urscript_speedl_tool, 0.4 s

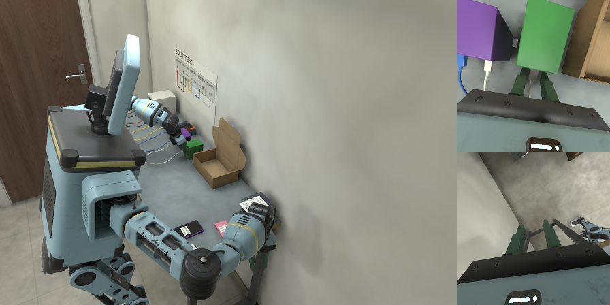R 176 941 659, 7 96 -26, -96 0 -28, 36. L -179 998 1426, 30 93 19, 53 0 -85, 28. Base. Camera 1907, 4 57 82, 100 -7 0

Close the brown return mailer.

speedl(in_tool([0.000, 0.000, 0.000, 0.00, 0.00, 0.00]), a=5) # right
rq_move(170) # right
speedl(in_tool([0.039, 0.065, -0.122, -0.21, -0.02, 0.59]), a=5) # left
rq_move(150) # left
set_base([0.000, 0.000, 0.000])
